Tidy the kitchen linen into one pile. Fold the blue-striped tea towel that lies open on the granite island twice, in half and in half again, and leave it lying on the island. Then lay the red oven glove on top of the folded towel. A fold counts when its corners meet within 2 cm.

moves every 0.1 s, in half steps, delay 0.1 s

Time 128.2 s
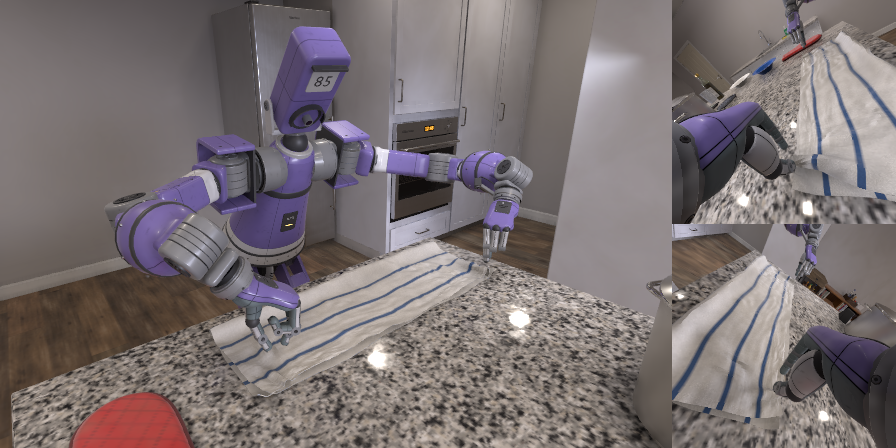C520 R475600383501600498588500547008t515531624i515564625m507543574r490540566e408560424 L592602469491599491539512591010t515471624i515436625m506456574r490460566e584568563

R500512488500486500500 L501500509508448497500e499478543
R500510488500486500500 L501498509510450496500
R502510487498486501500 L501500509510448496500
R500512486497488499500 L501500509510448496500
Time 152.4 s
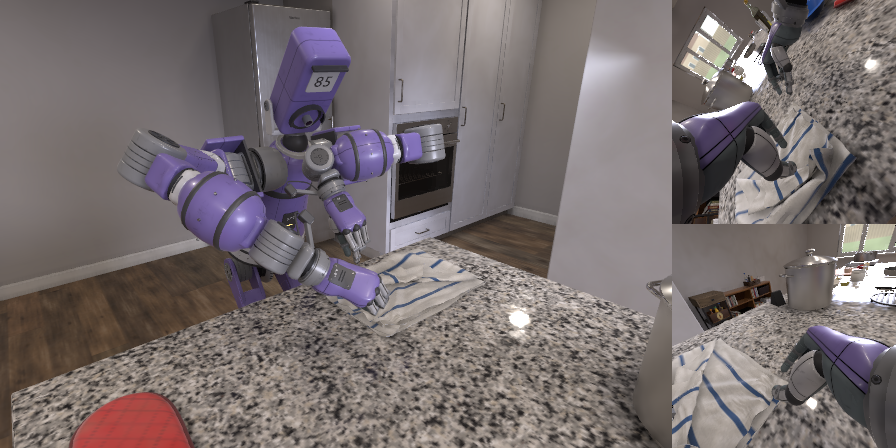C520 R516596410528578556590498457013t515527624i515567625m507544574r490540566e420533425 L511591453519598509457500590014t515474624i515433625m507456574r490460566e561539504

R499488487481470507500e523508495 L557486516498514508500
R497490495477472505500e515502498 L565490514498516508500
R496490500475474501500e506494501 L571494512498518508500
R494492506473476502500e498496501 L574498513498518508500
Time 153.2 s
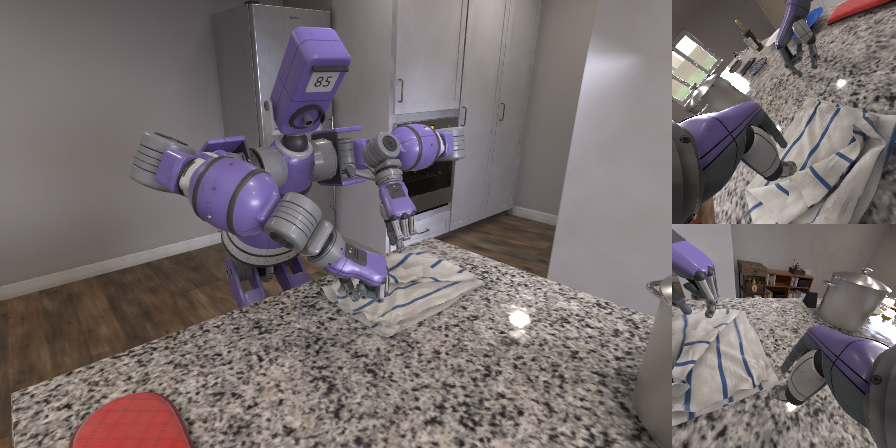C520 R514593408505595531600496495013t515527624i515567625m507544574r490540566e422533424 L538589458509600503481499598014t515474624i515433625m507456574r490460566e582546538

R493494507472476501500e490494504 L574500513498520508500
R494496509472476501500e489500502 L574500513500520507500
R494496509472478501500e489498502 L570500511500518507500
R493496507477480500500 L562500509499516506500
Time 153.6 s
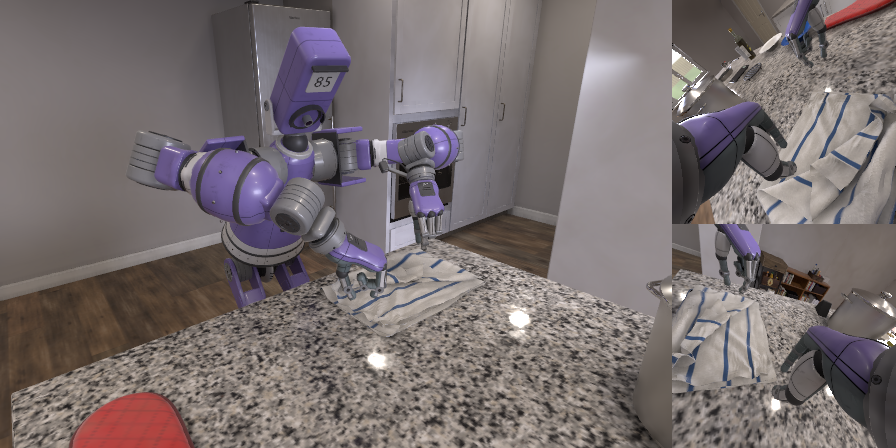C520 R512592409501599512599497513013t515527624i515567625m507544574r490540566e420532425 L553589461503600501495499600014t515474624i515433625m507456574r490460566e585550552

R494496506482486502500 L549500507498512504500
R496498505489490502500 L532502506499510503500
R499500503494494501500 L518500503
Re499506498
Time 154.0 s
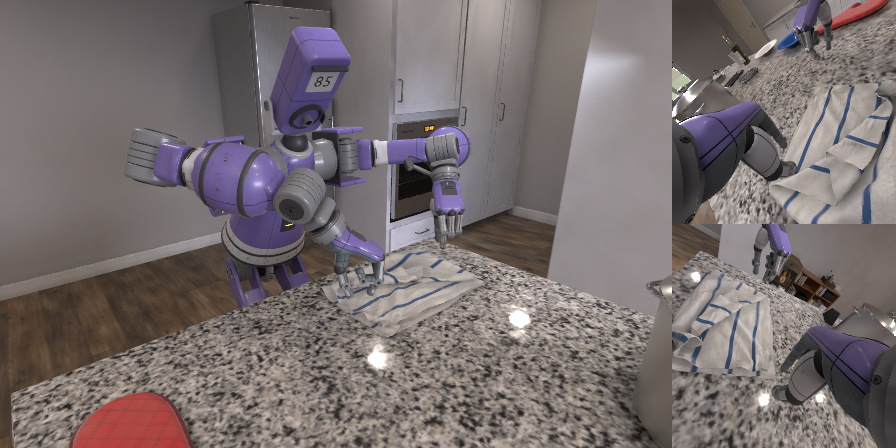C520 R511591410500600501597500522013t515527624i515567625m507544574r490540566e420531425 L562589462500600500504500600014t515474624i515433625m507456574r490460566e585552557

hold
hold
R500498500
R505496504501500497500
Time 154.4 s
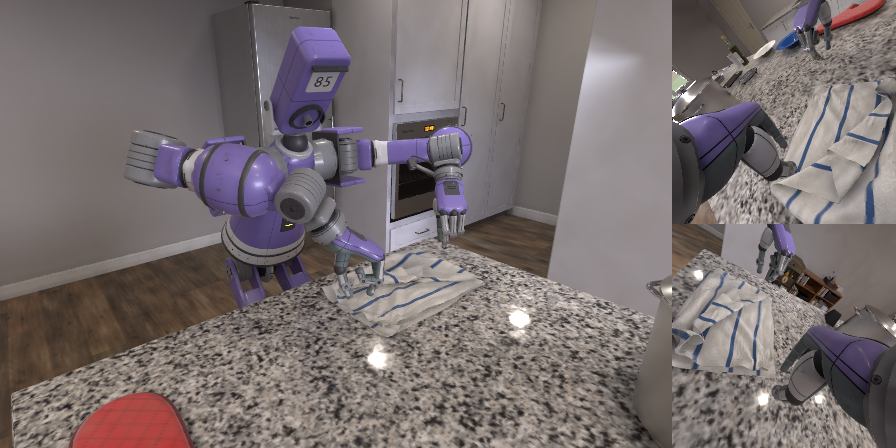C520 R511591410499600500597501523013t515527624i515567625m507544574r490540566e419532425 L562589462500600500504500600014t515474624i515433625m507456574r490460566e585552557

R517490513503498489500
R535482526504494481500e503504498
R553470540506492472500e511500498
R568458552508492464500e512496500
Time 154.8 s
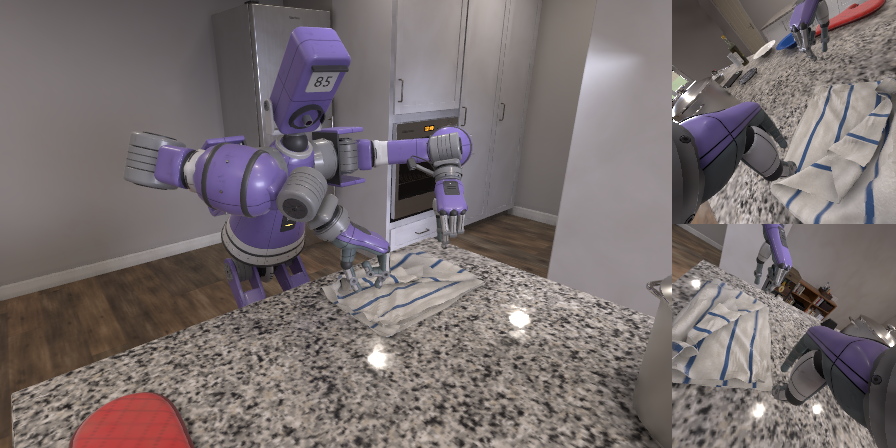C520 R518588414511599503596488526013t515527624i515567625m507544574r490540566e420532425 L562589462500600500504500600014t515474624i515433625m507456574r490460566e585552557

R580444561510492456500e511502498
R584430563512496448500e512504497
R583420561513502445500e511510495
R582414560515508444500e514508496
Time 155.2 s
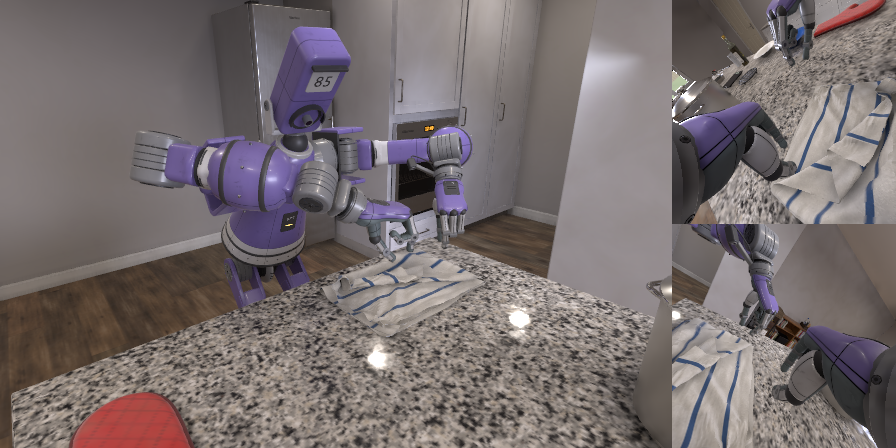C520 R536574427544589511585455526013t515527624i515567625m507544574r490540566e423532425 L562589462500600500504500600014t515474624i515433625m507456574r490460566e585552557

R577412551515516448500e518508496
R565420537517526456500e518510496
R553434524517534466500e517516494
R536460513516538481500
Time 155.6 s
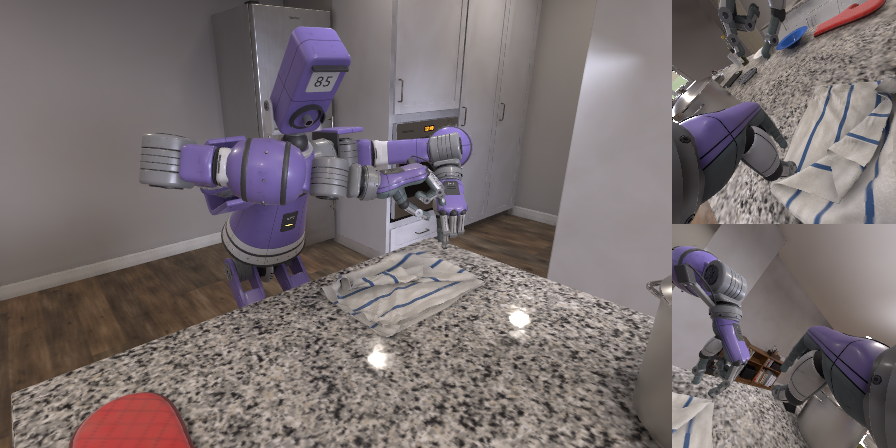C520 R551556435571570510570429507013t515527624i515567625m507544574r490540566e426533424 L562589462500600500504500600014t515474624i515433625m507456574r490460566e585552557

R524488509514540496500e518512496
R509514511514540510500e521512496
R492542514510536527500e518514496
R475560520508530540500e514510496
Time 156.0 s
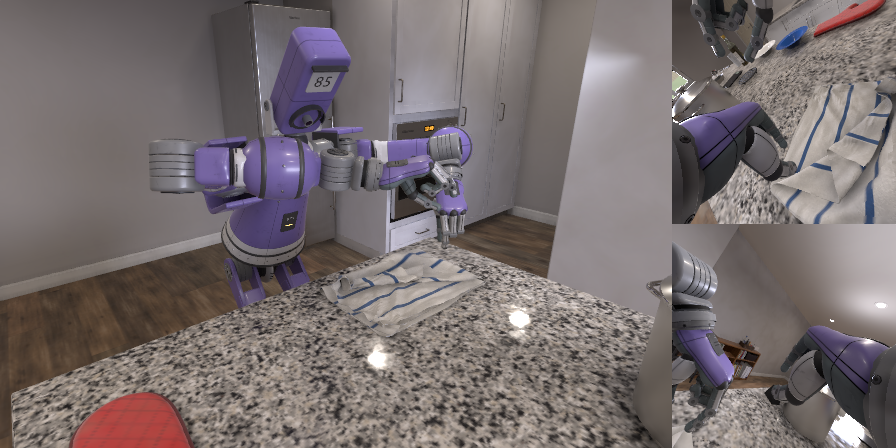C520 R553558437567574497572433482013t515527624i515567625m507544574r490540566e430536423 L562589462500600500504500600014t515474624i515433625m507456574r490460566e585552557

R460576530505524549500e518506498
R447578540502514556500e518506498
R436576545500506557500e516506499
R428568547497498556500e513508499
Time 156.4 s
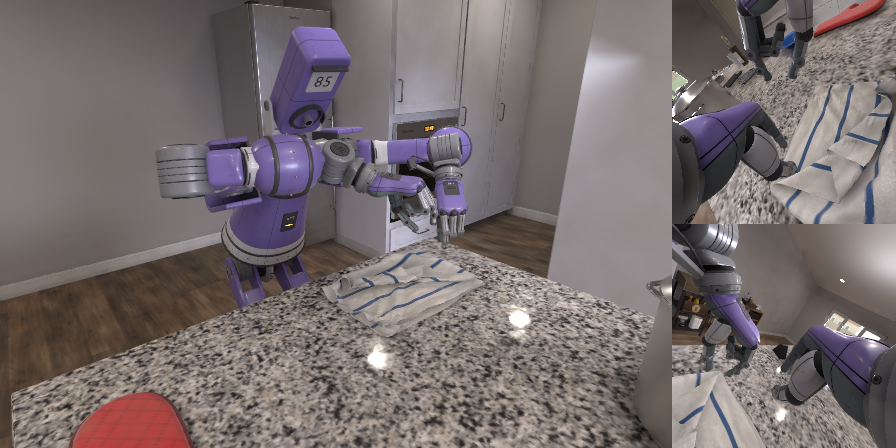C520 R542574445536593493589463471013t515527624i515567625m507544574r490540566e434537423 L562589462500600500504500600014t515474624i515433625m507456574r490460566e585552557

R429558544497494552500e512502500
R436544537497492544500e512504500
R445534529499492536500e507502500
R458524524499492529500e506502499
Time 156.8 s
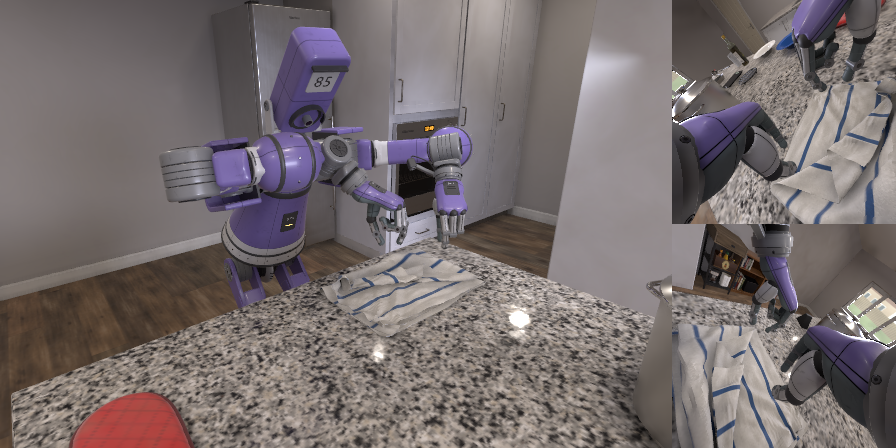C520 R527585453506599492597492477013t515527624i515567625m507544574r490540566e435539422 L562589462500600500504500600014t515474624i515433625m507456574r490460566e585552557

R475512513499496517500
R490504506500498507500
hold
hold
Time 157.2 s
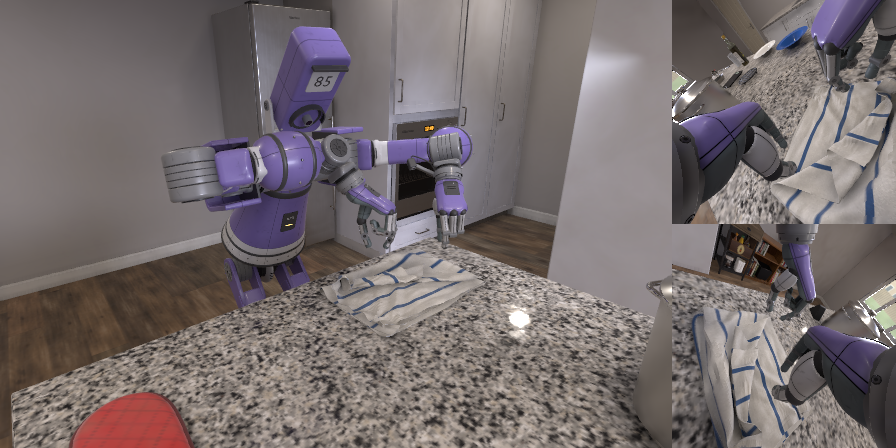C520 R523586455498600491598500479013t515527624i515567625m507544574r490540566e436538423 L562589462500600500504500600014t515474624i515433625m507456574r490460566e585552557

hold
R507506503t500494500i500505500 L510502505
R514516510498500501500t500493500i500507500 L522506512500502500500
R524526520 L539512521500504500500
R533534527496500500500 L553516528500506500500
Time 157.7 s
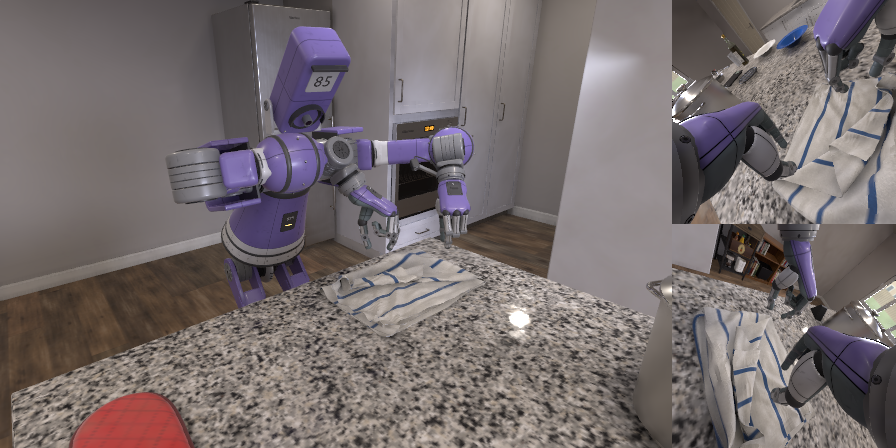C520 R526589456498600491598500479022t515521624i515573625m506544574r490540566e440539423 L566590464500600500505500600014t515474624i515433625m507456574r490460566e585553560

R539542532 L565520533500506500500
R542544533496500500500 L567520536500506500500
R542544533496500500500 L566520534500506500500
R537540529 L560518531500506500500
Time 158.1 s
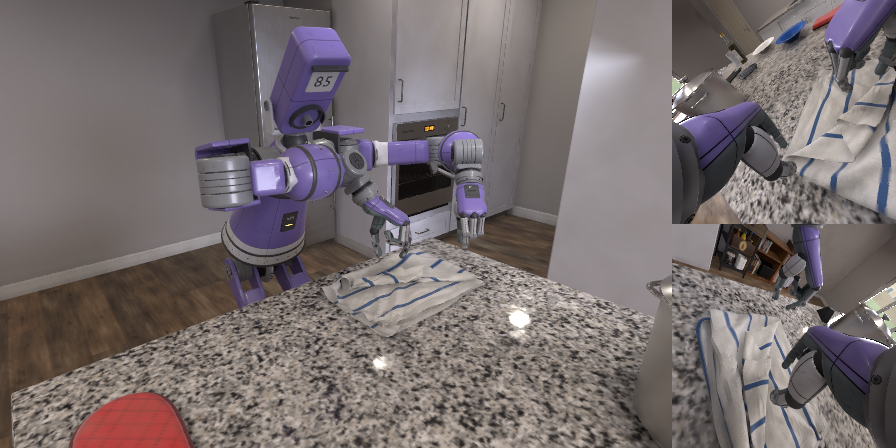C520 R534598463497599488598500479024t515520624i515574625m506544574r490540566e453543425 L579594471500600500510500600014t515474624i515433625m507456574r490460566e585556568

R526530524497500499500e541508512 L545514524500506500500
R519520516 L532510518
R510508508 L514504508
hold
